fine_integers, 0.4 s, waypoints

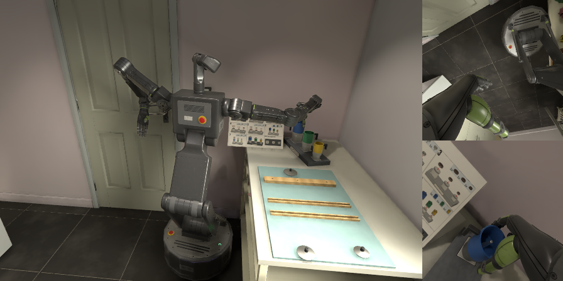R 437 -621 168, 0 1 -100, 90 44 1, 92, tips 15 -7 124, 24 100 126, 6 101 125, -10 41 66, -21 39 60. L 24 379 162, -88 -37 -30, -21 -25 94, 96, tips 15 12 123, 21 -106 124, 4 -106 125, -13 -107 122, -28 -104 102. Base. Camera -1320 -438 785, 88 23 -42, 27 -96 2
43651,-62078,16806,16661,26631,103,9249,1518,-704,12439,2412,10004,12562,649,10086,12530,-1025,4052,6593,-2130,3880,5961,2434,37876,16178,17233,-9660,-8977,9600,1504,1199,12309,2110,-10567,12423,401,-10621,12530,-1255,-10690,12154,-2815,-10437,10222,0,0,0

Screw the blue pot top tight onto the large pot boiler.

43817,-62180,16682,16668,26627,102,6952,1530,338,12467,2355,9072,12580,646,9004,12531,-1036,4064,6522,-2096,3873,5969,2436,37862,16185,17235,-9656,-8983,9600,1503,1199,12309,2110,-10565,12424,402,-10619,12530,-1255,-10692,12154,-2815,-10436,10223,-20,12,-3
